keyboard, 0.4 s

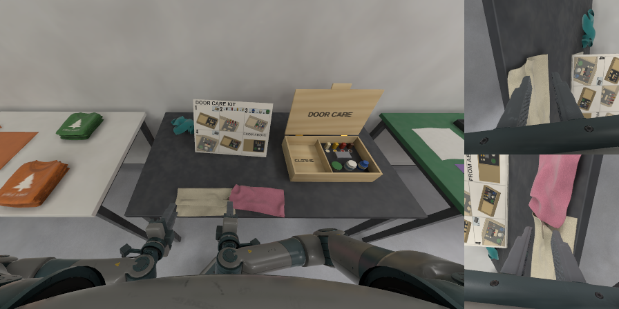R -9 693 250, 0 57 82, -7 82 -57, 32. L -248 694 243, 0 52 86, -7 -85 52, 34. Base. Head 0 52. Camera 772, 0 79 62, 100 0 0

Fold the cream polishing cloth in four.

R> r4 L> r3
